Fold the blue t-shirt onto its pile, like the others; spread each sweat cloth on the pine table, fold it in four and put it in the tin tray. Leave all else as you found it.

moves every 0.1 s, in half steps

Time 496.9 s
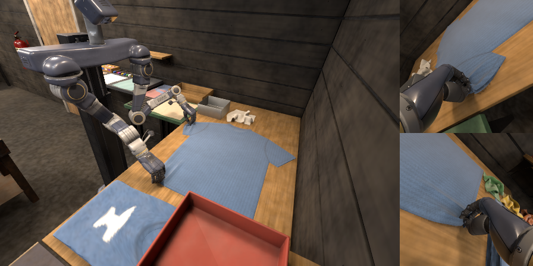C533 R458661400503600498589497455000t516552619i528555625m504557625r488551622l473553609e386633467 L487661527503600499411503545000t519450620i522441626m504449624r488451622l473449609e404642507

hold
Rr500499500
R498504500t505522487i495480491l500499500
hold
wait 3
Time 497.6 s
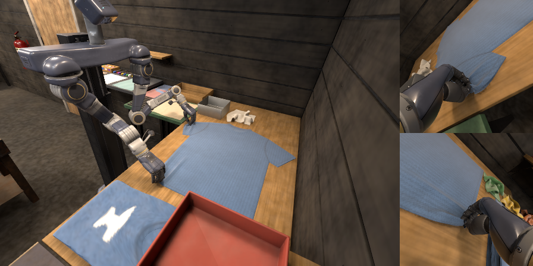C533 R458661400503600499589497455000t514553619i523556626m502557625r488550622l472552609e386633468 L487661527503600499411503545000t519450620i523441626m504449624r488451622l473449609e404642507

Rt506522486
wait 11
R498502498 L498498500
R498500498 L498492498
R498498498502500502500 L498484498
R498494498 L500474498
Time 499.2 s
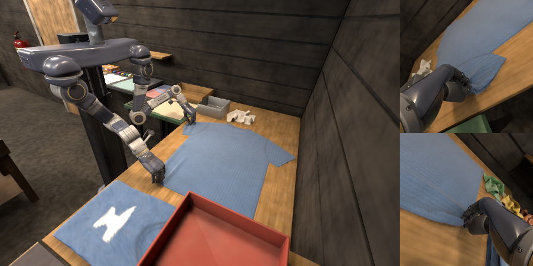C533 R458661400502600499589497455000t514553619i523556626m502557626r488550622l472552609e387633467 L487660526502600499411502545000t519450620i523441626m504449624r488451622l473449609e405643508

R500490500502500502500 L502466498
R502486498502502502500 L505462497
R503484496502502502500 L511456494
R505484497503500505500 L518452491
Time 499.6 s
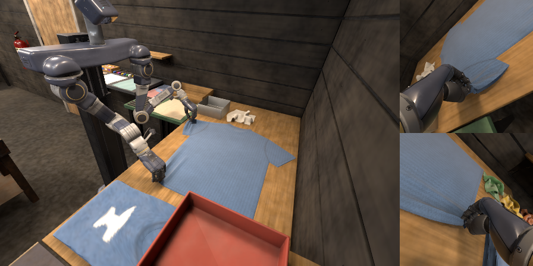C533 R459658399500600500589500455000t513553619i523556626m502557626r488550622l472552609e391632467 L489651526503600500411502545000t519450620i523441626m504449624r488451622l473449609e409644516

R507484497 L521452488
R509484496503500505500 L525452485498500500500
R509484494 L532452482
R512484492501500504500 L536454481
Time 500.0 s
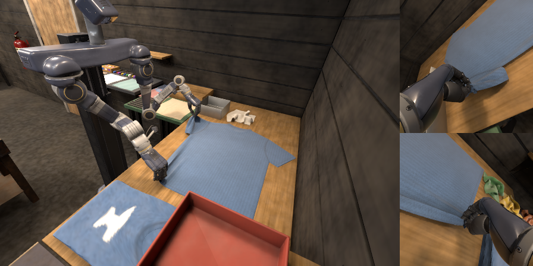C533 R461655399496600502589505455000t513553619i523556626m502557626r488550622l472552609e398629466 L495641522502600499411503545000t519450620i523441626m504449624r488451622l473449609e419645532

R514484491501500504500 L539458479
R516484491504500503500 L541460477e565476562
R516486491504500503500 L546464474
R516488489503500505500 L550466473
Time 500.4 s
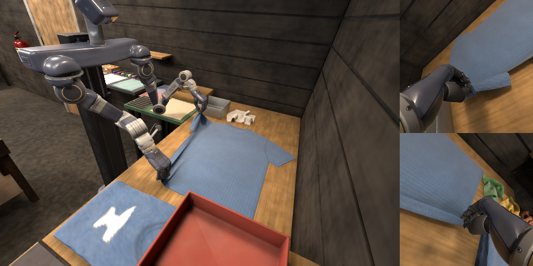C533 R464652397493600504589508455000t513553619i523556626m502557626r488550622l472552609e405626464 L505632517502600499411502545000t519450620i523441626m504449624r488451622l473449609e434639546

R516490489503500505500 L552470472
R518490489501500504500 L555474470
R518490489501500504500m503487494 L557478470
R519492487501500504500 L557480470
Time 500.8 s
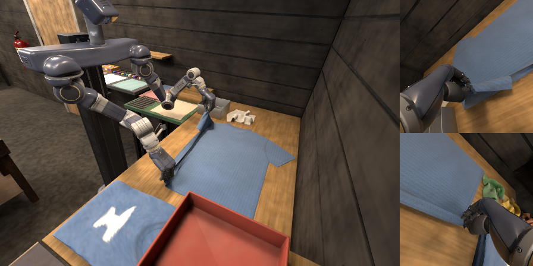C533 R468650395489599505588512455000t513553619i523556626m502557626r488550622l472552609e412622461 L516627512502600499411502545000t519450620i523441626m504449624r488451622l473449609e449632550

R521494488502500502500 L557486468
R519494487504500503500 L555490470
R510496492 L532494482
L509496494
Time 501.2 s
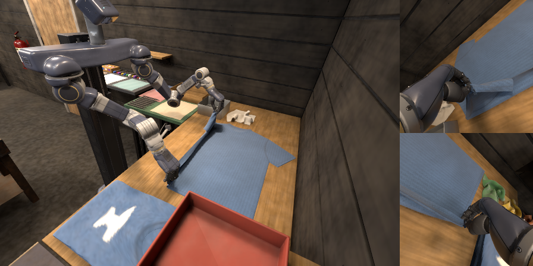C533 R473649392486599508588516455000t514553619i523556626m504558627r488550622l472552609e417619459 L529625505502600499411502545000t519450620i523441626m504449624r488451622l473449609e458627549

hold
hold
Ri497479490
hold
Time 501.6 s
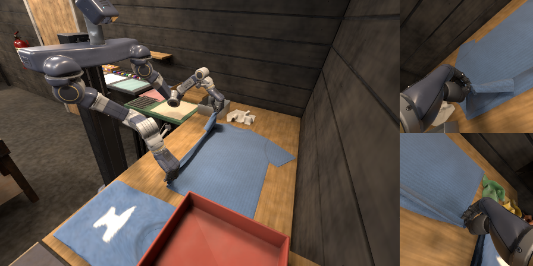C533 R473648392486599507588516455000t513553619i523556626m504558627r488550622l472552609e417619459 L529624505502600499411503545000t519450620i523441626m504449624r488451622l473449609e458627549

R498500498 L496500497
R496500497
R496500497
hold
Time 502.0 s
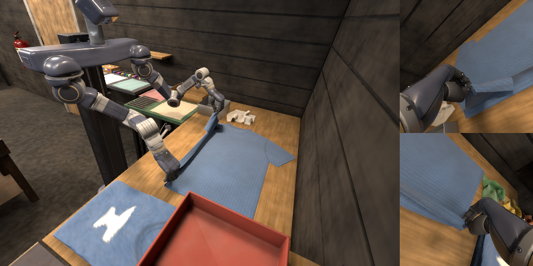C533 R473649392486599507588516455000t511554618i520556626m504559627r488550622l472552609e417620458 L529625505502600499411503545000t519450620i523441626m504449624r488451622l473449609e458627549

hold
hold
hold
hold
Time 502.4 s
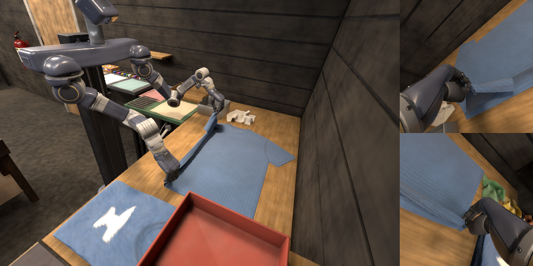C533 R473649392486599507588516455000t510554618i519556626m504560628r488550622l472552609e417620458 L529625505502600499411503545000t519450620i523441626m504449624r488451622l473449609e458627549

hold
hold
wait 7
R507498495502500502500 L523500486e520484502
R518498489501500504500 L550500471
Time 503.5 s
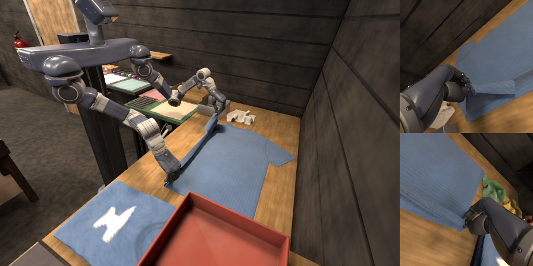C533 R474648392485599508588517456000t510554618i519556626m504560628r488550622l472552609e418619458 L533625503502600499411503545000t519450620i523441626m504449624r488451622l473449609e460626549

R523500486501500504500 L561504467
R521502486501500504500 L561508467
R518502489503500505500 L557512470
R516502489 L554514472
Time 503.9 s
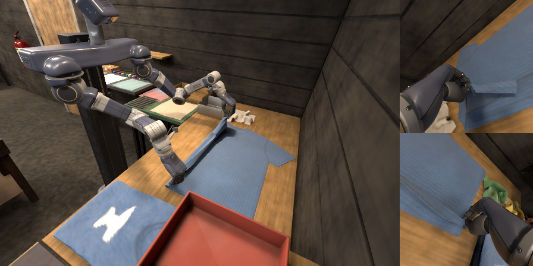C533 R479649389481598510587521456000t510554618i519556626m504560628r488550622l472552609e423616454 L547628496502600499411502546000t519450620i523441626m504449624r488451622l473449609e468620545

R516502489502500502500 L552518472
R516504489501500504500 L550524473
R516506491501500504500 L548528475
R514508491503500505500 L543532476
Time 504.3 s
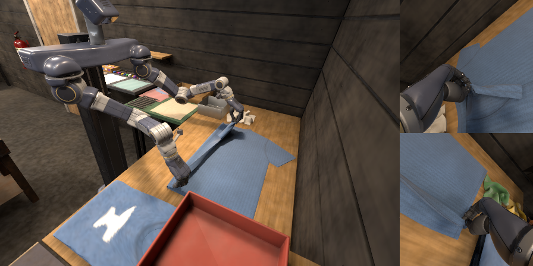C533 R483651387478597511587525456000t510554618i519556626m504560628r488550622l472552609e426614450 L559634490502600499411502545000t519450620i523441626m504449624r488451622l473449609e473616540

R514510492503500505500e515484485 L539534477
R512512492 L534538480
R509512494502500502500 L532540482
R507512493503500505500 L527542485
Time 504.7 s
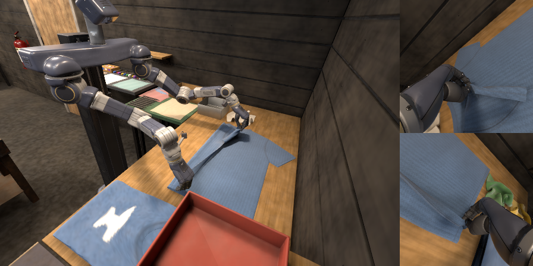C533 R486653385475596513586528457000t510554618i519556626m504560628r488550622l472552609e429611447 L566641487502600499411502545000t519450620i523441626m504449624r488451622l473449609e476613535

R507512495503500505500 L521542488
R505514495501500504500 L516544489
R503512496 L512540492
R500510498502500502500 L507534495
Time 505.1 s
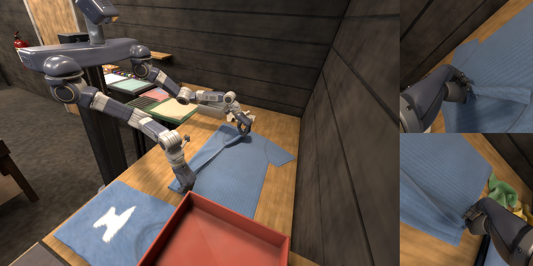C533 R488656385472595514585531457000t510554618i519556626m504560628r488550622l472552609e430611445 L571652484502600499411502545000t519450620i523441626m504449624r488451622l473449609e477613531

R500508498502500502500 L502530498
R500508498502500502500 L498524498
R498506500 L498518498
R498504500 L498512500
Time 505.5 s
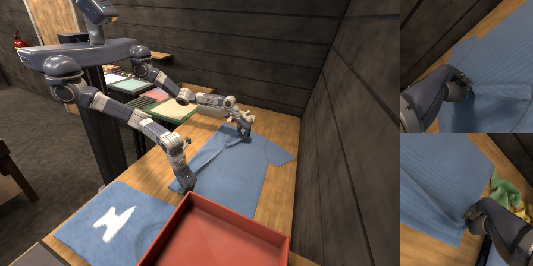C533 R488658384470594515584533458000t510554618i519556626m504560628r488550622l472552609e430611443 L572658484502600499411503545000t519450620i523441626m504449624r488451622l473449609e477614530

L498506500
hold
hold
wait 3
R496498501 L496496501
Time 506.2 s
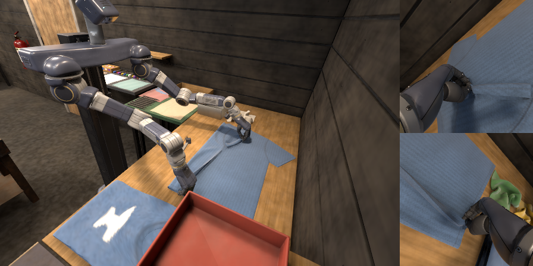C533 R488658384470594515584533458000t510554618i519556626m504560628r488550622l472552609e430611443 L572658484502600499411503545000t519450620i523441626m504449624r488451622l473449609e477614529

Le505494505
R496498499502500502500
R498498500 L498496500
R498498500500500500500
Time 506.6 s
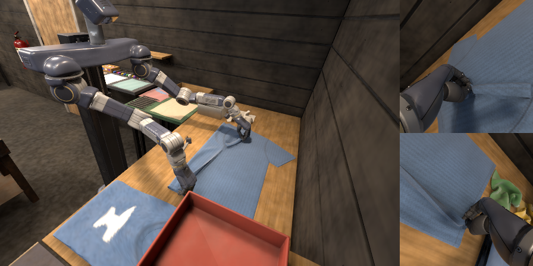C533 R488658385469594516584534458000t510554618i519556626m504560628r488550622l472552609e431610443 L572658484503600499411503545000t519450620i523441626m504449624r488451622l473449609e477614530

hold
hold
R498500500498500498500t508519489i500479491 L496498499498500498500t501478487i497523490m501506497r500499500l500499500
R498500500499500496500t507506497i501487494m500490494r500503500l500504500 L496500499497500493500t499491495i497515494m500501499r500495500l499495500
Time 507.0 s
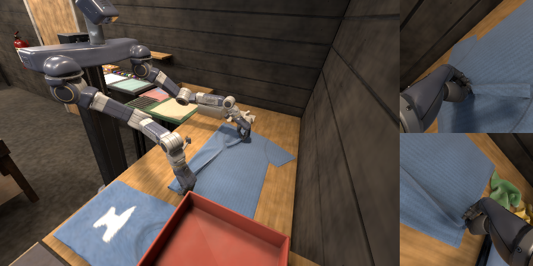C533 R488658385471594515584533458000t511554618i521555626m504560628r488550622l472552609e430611444 L572658484504600498411504545000t518450620i520441626m504449624r488451622l473449609e477614531

R498500498498500491500t505486505i501501499m500499497r500508500l500509500 L498500500498500491500t498511503i499502498m500492501r500492500l499489501
R503502496494500489500t504481506i499504500m500498497l500508500 L503500496498500491500t497515504i502501499m500492502r500492500l500491500
R509502496492500486500t505471506i499512500m500505497r500508499l500510500 L509500494496500491500t497524505i501494499m500485502r500488500l500490500
R514500492493500484500t505479504i499506500m500502499r500505500l500505500 L514500492494500489500t498515503i501496500m500494501r500493500l501495500
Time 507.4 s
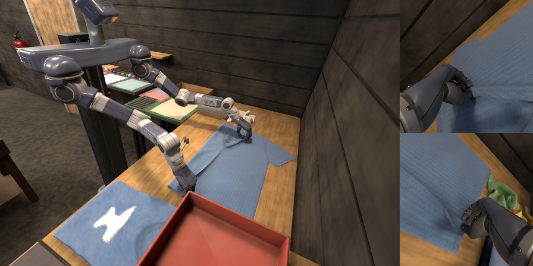C533 R490659384478597511587525457009t515536624i521560625m504560625r488558621l472561609e428613445 L573659483510599496411511545009t516464624i521440625m504440625r488441622l472438609e475616531

R520498490491500484500t501488501i500508500m500508500r500510500l500509500 L521500488492500486500t499511501i500492500m500493500r500491500l500492500
R527500489491500484500t499498500i500503500m500504500l500506500 L525500485493500484500t500504500i500497500m500498500r500496500l500496500
R531498488493500484500t499498499i500505500m500506500r500507500l500506500e502498498 L528496483491500482500t500506499i500495500m500495500r500494500l500494500
R532496484493500482500t499499500r500504500l500504500e505496497 L530492483491500482500t500503499m500497500r500497500
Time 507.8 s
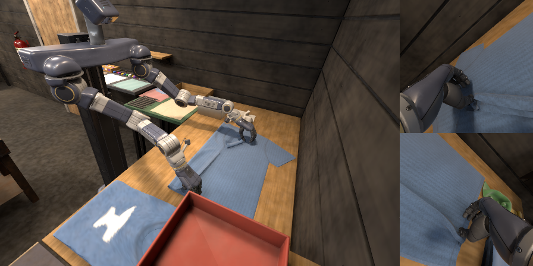C533 R496659381489599505589512455027t515526624i521567625m504567625r488568621l472570609e427614446 L579659480521597490413523544027t515475625i521433625m504433626r488433622l472431609e475616529

R532486484491500482500t500497500i500504500m500504500r500504500l500504500 L527484485491500484500t500503500i500496500m500496500r500495500l500495500
R529478485491500484500t500497500i500504500m500504500r500504500l500504500 L521474486493500484500t500502500i500496500m500496500r500496500l500496500
R522460490494500487500 L510462492494498489500
R514446492496500491500t500498500 L498450498497500493500
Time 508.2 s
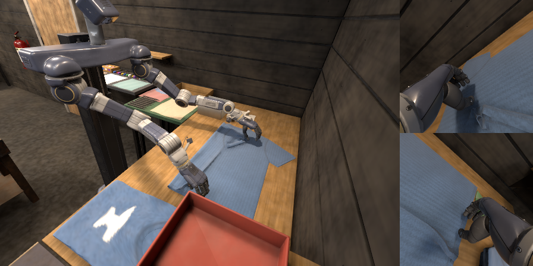C533 R504652378502600499589498455035t515522624i521572625m504573625r488573621l472575609e428613445 L585652477531594484416535542035t515478624i521428625m504428626r488428622l472426609e476616527

R505436495497500495500 L484438507500500498500
R498434498 L473434513502500502500
R494446501e513476505 L469446514503500507500
R491462502 L471460513503500507500
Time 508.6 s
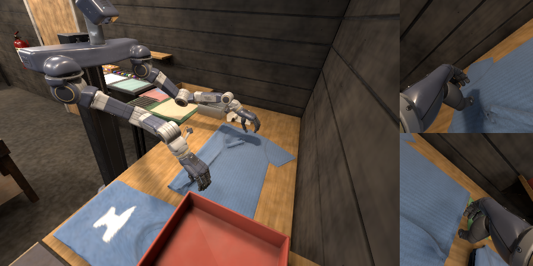C533 R504640378503600498589496455036t515521624i521573625m504573625r488573621l472575609e431609446 L580640480529595486416533543036t515479624i522428625m504428626r488427622l472426609e475617532

R493480503 L480478506503500505500
hold
R498500500
hold
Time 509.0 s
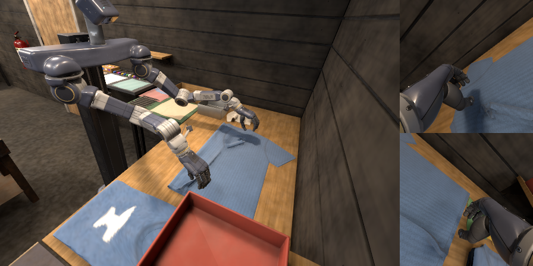C533 R504638378503600498589497455036t515521624i521573625m504573625r488573621l472575609e431608446 L579639480528595486415531543036t515479624i522428625m504428626r488427622l472426609e475617533

hold
B505500500
B513500500
L500500498 B523500501
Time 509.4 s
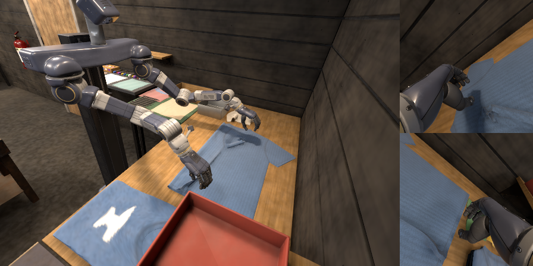C533 R506638377503600498589496455036t515521624i521573625m504573625r488573621l472575609e434608445 L581638479528595486415531543036t515479624i522428625m504428626r488427622l472426609e477616531

B532500501
B539500501
B544501501
B547501501
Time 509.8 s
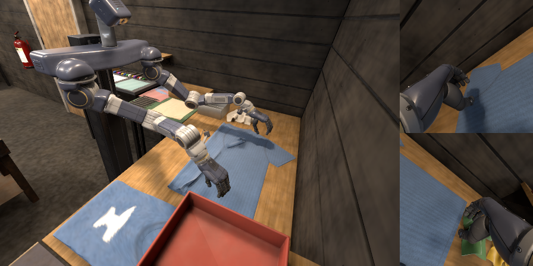C533 R524638369503600498590497456036t515521624i521573625m504573625r488573621l472575609e449608438 L598638471528595487415531543036t515479624i522428625m504428626r488427622l472426609e492616524

B549500501
B550500501
B549500501
B545500500
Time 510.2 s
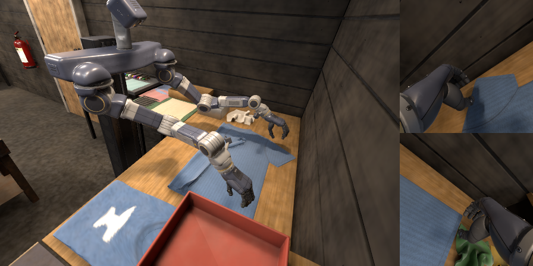C533 R541638360503600498590497456036t515521624i521573625m504573625r488573621l472575609e468608428 L615639463528595487415531542036t515479624i522428625m504428626r488427622l472426609e511616515

B539500500
B533501501
B525501501
B516500500
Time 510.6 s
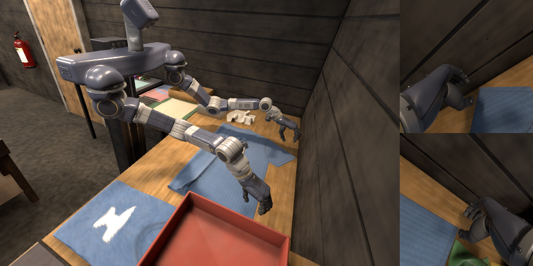C533 R556638354503600498590497456036t515521624i521573625m504573625r488573621l472575609e482608422 L630639457528595487415531542036t515479624i522428625m504428626r488427622l472426609e524617509

B507500500
hold
hold
hold
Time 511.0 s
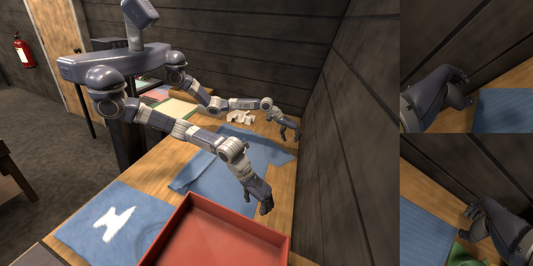C533 R556638354503600498590496456036t515521624i521573625m504573625r488573621l472575609e483608422 L630638457528595487415531542036t515479624i522428625m504428626r488427622l472426609e526617508

hold
hold
hold
hold
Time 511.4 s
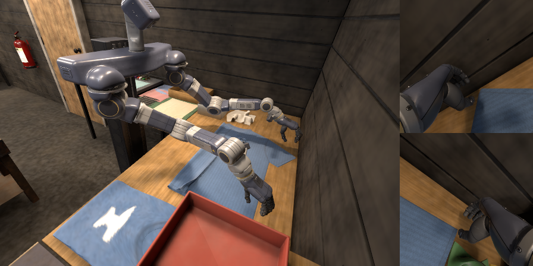C533 R556638353503600498590497456036t515521624i521573625m504573625r488573621l472575609e483608421 L631638456528595487415531542036t515479624i522428625m504428626r488427622l472426609e526617508

hold
hold
R492516500 L498512498503500507500
R487534504 L497528493506500513500
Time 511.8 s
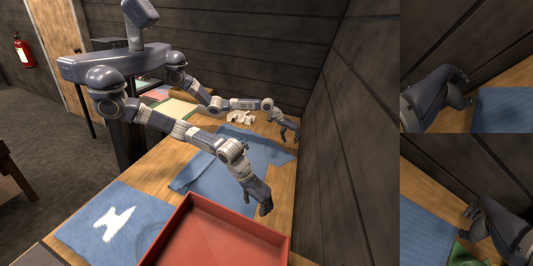C533 R555641354503600498590497456036t515521624i521573625m504573625r488573621l472575609e483609422 L630641456524596488414527543036t515479624i522428625m504428626r488427622l472426609e527616507

R484546507 L498540491509500516500
R482552507500502500500 L498550491510502520500
R485558505 L498554491510502520500
R487558504 L497554493510500520500
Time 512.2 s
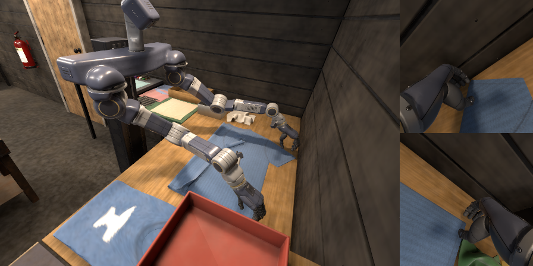C533 R553651355503600498589497455036t515521624i521573625m504573625r488573621l472575609e478615423 L630651455511599494412513545036t515479624i522428625m504428626r488427622l472426609e531611502

R489550504e487516502 L497550493509500516500
R491540502 L497540495506500509500
R493526503 L496526497
R496514501 L496514499
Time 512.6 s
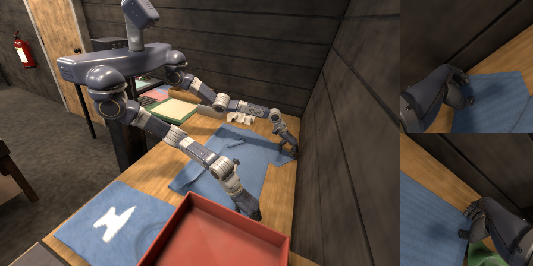C533 R552661356503600498589497455036t515521624i521573625m504573625r488573621l472575609e475619424 L630661454502600499411503545036t515479624i522428625m504428626r488427622l472426609e533607497

R498508500 L496506501500500500500
R498506500 L496504501
R498506500 L496504499
hold
Lt500501501
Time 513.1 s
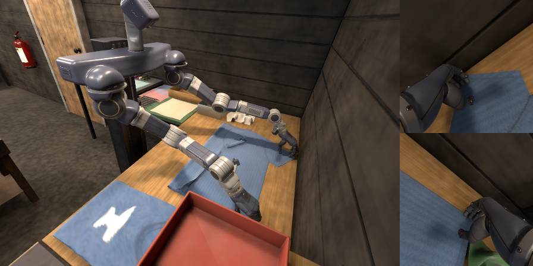C533 R552661356503600498589497455036t515521624i521573625m504573625r488573621l472575609e475619423 L630661454502600499411503545035t515478624i521428625m504428626r488427622l472426609e533607496

hold
Rt500502500i500498500m500498500r500498500l500498500 Lr500503500l500502500
R496506499t501507499i500497500m500499500r500495500l500495500 L494504501t501494499i499503499m500503499r500506500l500506500
R494506501t501515497i500493499m500497499 L493504503t501487497i499506499m500504499
R491506502500500500500t502521495i500491498m500496499r500496500 L493504503t502481495i499510498m500506498
